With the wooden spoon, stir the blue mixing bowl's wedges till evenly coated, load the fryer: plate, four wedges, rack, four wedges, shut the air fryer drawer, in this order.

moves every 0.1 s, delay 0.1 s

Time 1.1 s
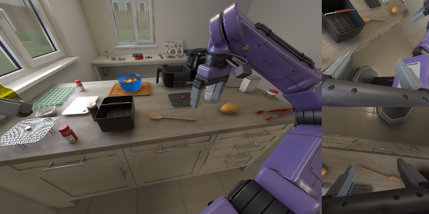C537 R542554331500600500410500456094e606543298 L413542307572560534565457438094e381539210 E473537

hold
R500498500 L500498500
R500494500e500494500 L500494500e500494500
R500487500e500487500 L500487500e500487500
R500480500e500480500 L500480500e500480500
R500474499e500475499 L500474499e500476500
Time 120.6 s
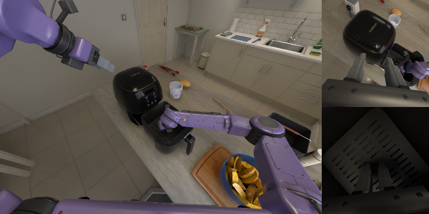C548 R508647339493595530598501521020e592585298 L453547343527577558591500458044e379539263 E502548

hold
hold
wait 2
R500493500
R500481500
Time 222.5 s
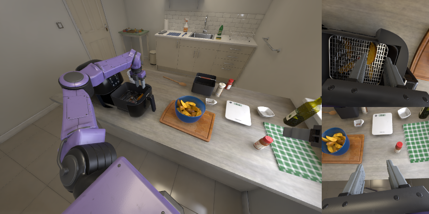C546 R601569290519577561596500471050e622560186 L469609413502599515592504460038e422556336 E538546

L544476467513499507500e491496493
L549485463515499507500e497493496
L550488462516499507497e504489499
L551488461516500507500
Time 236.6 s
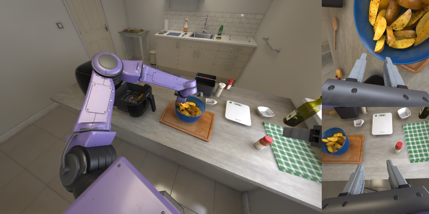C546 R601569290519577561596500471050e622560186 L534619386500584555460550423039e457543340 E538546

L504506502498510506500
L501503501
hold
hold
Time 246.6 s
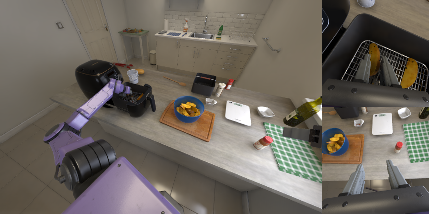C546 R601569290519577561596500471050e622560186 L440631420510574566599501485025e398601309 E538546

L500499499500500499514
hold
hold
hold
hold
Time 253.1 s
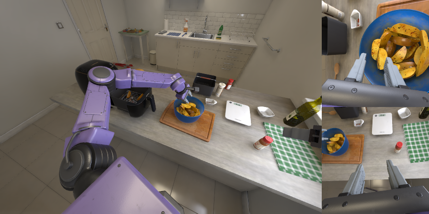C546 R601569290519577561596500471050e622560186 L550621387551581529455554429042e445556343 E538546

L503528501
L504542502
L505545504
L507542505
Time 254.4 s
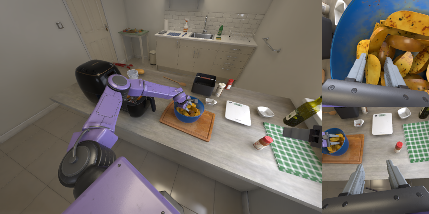C546 R601569290519577561596500471050e622560186 L555645390551581530455554429042e456566346 E538546

L500500500500500500497
hold
L500500500499500500497
hold
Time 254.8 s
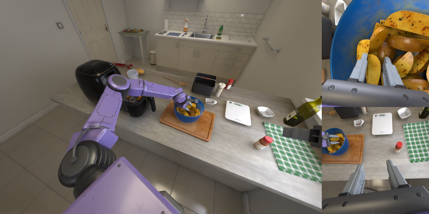C546 R601569290519577561596500471050e622560186 L555644391551581530455554429033e456566346 E538546

L500501499500500500497
hold
L500501499500500500497
hold
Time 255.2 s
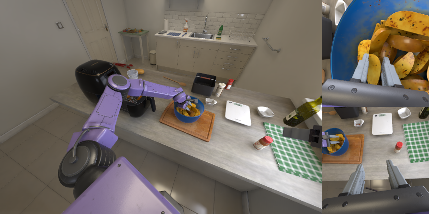C546 R601569290519577561596500471050e622560186 L555645390551581530455555429028e456566346 E538546

L499500499499500500497
hold
L499500499500500501497
hold
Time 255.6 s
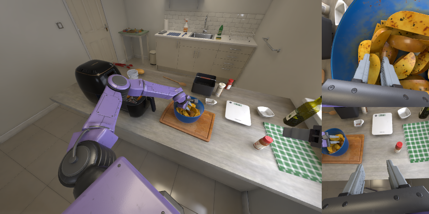C546 R601569290519577561596500471050e622560186 L555645390551581529455554429027e455566346 E538546

hold
L499497499
L498493499
L495484497
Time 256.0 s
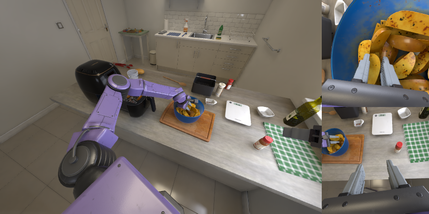C546 R601569290519577561596500471050e622560186 L555644390550581529454554429027e455566346 E538546

L493475496
L493462494
L495452493
L497444493
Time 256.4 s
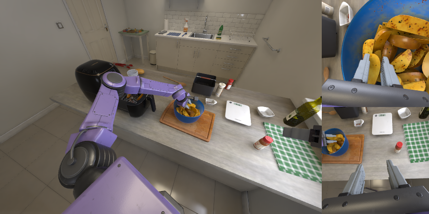C546 R601569290519577561596500471050e622560186 L553634389550581530454554429027e450560345 E538546

L497443493499498499500
L494450493499493498500
L489461494498487496500
L485474495498482495500
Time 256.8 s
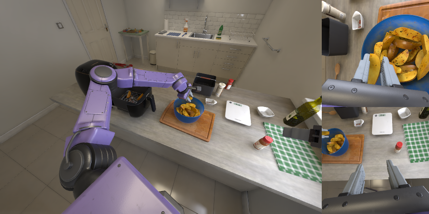C546 R601569290519577561596500471050e622560186 L551616386550581531459554427027e444553342 E538546

L483484496498479495500
L483491497498478495500
L484493497498479495500
L483495497498479495500e489500497
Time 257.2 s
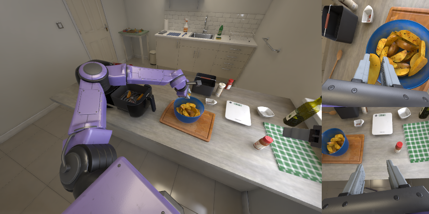C546 R601569290519577561596500471050e622560186 L545610385546578542482554418027e440551341 E538546

L483495497498479495500
L483495496498478494500
L482495497498478494500
L482495496498478494500
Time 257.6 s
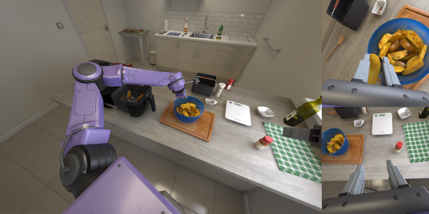C546 R601569290519577561596500471050e622560186 L539608384539577551508552415027e436551340 E538546

L482495496498479495500
L483495496497479495500
L482495496497479495500
L482495496498478495500
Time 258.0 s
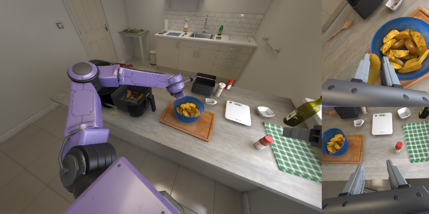C546 R601569290519577561596500471050e622560186 L533606382530576558534548419027e434549339 E538546

L482495496498478495500
L482495496498478495500
L482495495498479495500
L482495495498479495500
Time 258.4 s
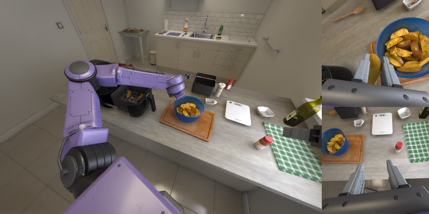C546 R601569290519577561596500471050e622560186 L526604381519576562557543430027e433548338 E538546

L482495495498479495500
L482496495497478495500
L482496494498478495500
L482496494498479495500
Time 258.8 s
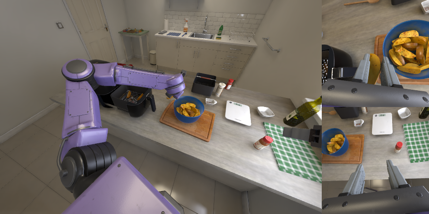C546 R601569290519577561596500471050e622560186 L520602379507577563577537447027e433546337 E538546

L481496494498479495500
L482496495498480495500
L485496496498482496500
L490497497499488497500
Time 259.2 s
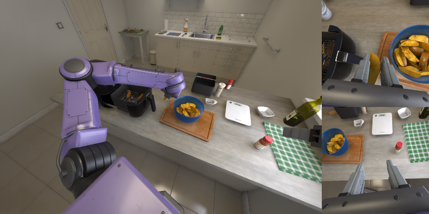C546 R601569290519577561596500471050e622560186 L513601377496578562590530468027e432545336 E538546

hold
hold
L500500500
hold
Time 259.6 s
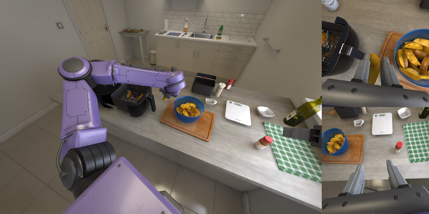C546 R601569290519577561596500471050e622560186 L511600377493579561592528474027e432545336 E538546

L498500501499500500500
L488502504497499499500
L475503509495498497500
L459505514493497496500
L448507518492496494500
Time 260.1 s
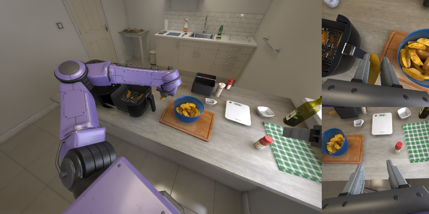C546 R601569290519577562596500471050e622560186 L504601380494582557594524475027e424549335 E538546

L441508520491495494500
L440509520490495493500
L440508520490495494500
L440508521490495494500
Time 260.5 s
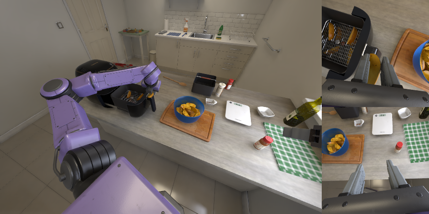C546 R601569290519577562596500471050e622560186 L480605388499589545597512478027e408565328 E538546

L440508521490495494500
L440510521490495494500
L445518519491495495500
L453529516492496496500
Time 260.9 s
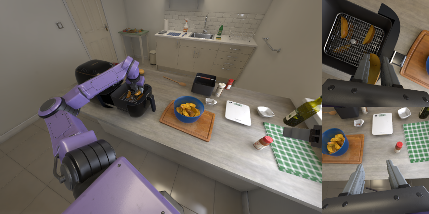C546 R601569290519577562596500471050e622560186 L462608395503594535598503483027e401580321 E538546

L469542511495497498500
L485551505e495515490
L496548501499499500500
L499540500
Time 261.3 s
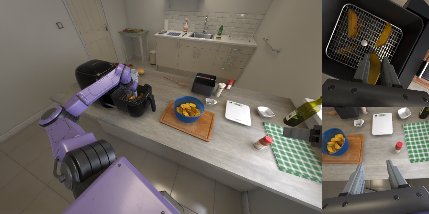C546 R601569290519577561596500471050e622560186 L454625398504595530599500485027e399586317 E538546

L500531500
L500525500
L500515500
L500506500
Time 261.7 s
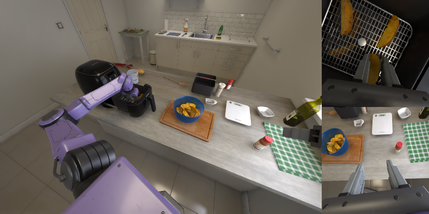C546 R601569290519577561596500471050e622560186 L454634398504595530599500485027e399588316 E538546

hold
hold
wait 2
L500500500501500500514
hold
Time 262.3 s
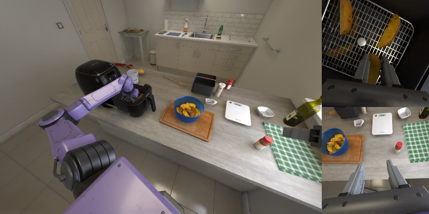C546 R601569290519577561596500471050e622560186 L454634398504595530599500485032e399588316 E538546

L500500500500500500500
hold
hold
hold
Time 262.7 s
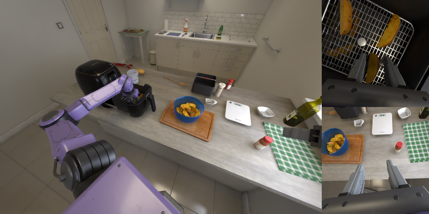C546 R601569290519577561596500471050e622560186 L454635398504595530599500485041e399588316 E538546

L500492499
L500479499
L500463499
L500449500
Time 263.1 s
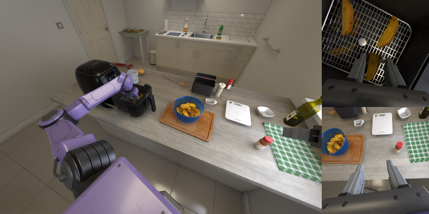C546 R601569290519577561596500471050e622560186 L454628397504595531599500485041e399587317 E538546

L507442498501501501497
L519444494503502503500
L534455488505503506500
L547469483507503509500
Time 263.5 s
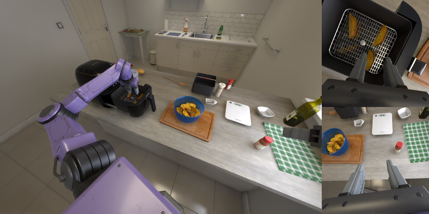C546 R601569290519577561596500471050e622560186 L460609396502594534599504483038e401579321 E538546

L556480481509504510500
L559486480510505510500
L560489479510505510497
L560489479509505510500
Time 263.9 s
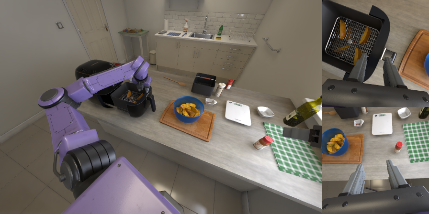C546 R601569290519577561596500470050e622560186 L480603389492589545596519480035e409564328 E538546

L561488479509505510500
L561487479509506510500
L561488479510506510500
L559488479509505510500
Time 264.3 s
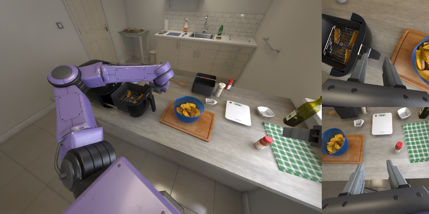C546 R601569290519577561596500470050e622560186 L501598381484582556591534477035e428546335 E538546

L553489482508504508500
L543491485507504506500
L529494490505503504500
L514497495
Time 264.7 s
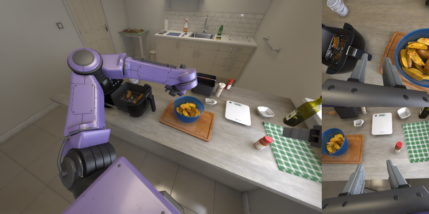C546 R601569290519577561596500470050e622560186 L517595375480574564587544476035e446538336 E538546

hold
hold
L500500500
hold
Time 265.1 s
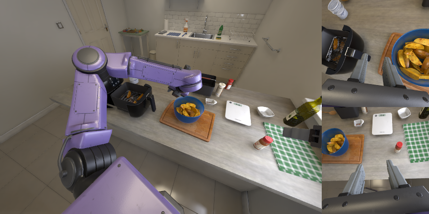C546 R601569290519577561596500471050e622560186 L519595375480574564586544476035e448537336 E538546

L504504502496501500500
L509512505490502499500
L514520509485503499500
L517526511481504498500
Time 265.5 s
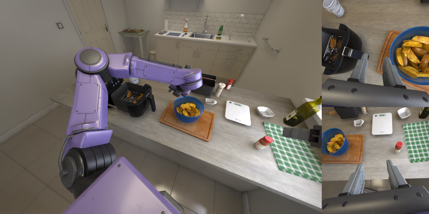C546 R601569290519577562596500471050e622560186 L521598376481580557586541471035e449540338 E538546

L519527511480504498500
L519526510480504498500
L519526510480504498500
L519525509479505497500
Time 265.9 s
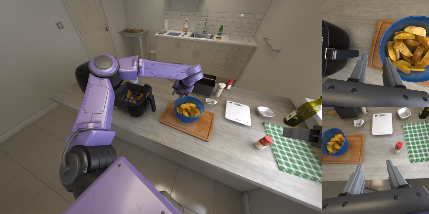C546 R601569290519577561596500470050e622560186 L528608380484592536585531457035e456546341 E538546

L519525510479505497500
L519525510480504498500
L519525510480504498500
L519524510480504498500
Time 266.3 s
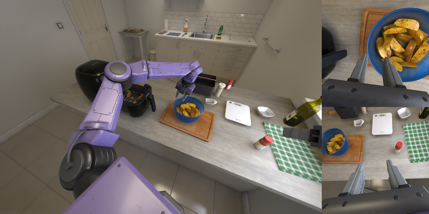C546 R601569290519577561596500470050e622560186 L536618384488599509583515446035e466553342 E538546

L518523509480504497500
L516521509482504498500
L512516506486503498500
L507509504
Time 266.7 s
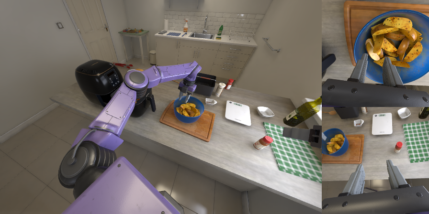C546 R601569290519577561596500470050e622560186 L541624386490599489580502441035e480562341 E538546

hold
hold
hold
hold
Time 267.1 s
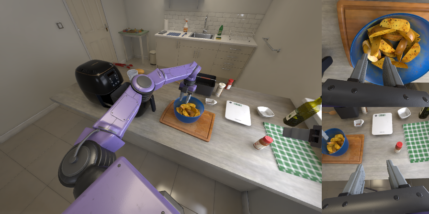C546 R601569290519577562596500471050e622560186 L542625387490599487580500440035e483563340 E538546

L500510500
L500522499
L499532498
L498534499
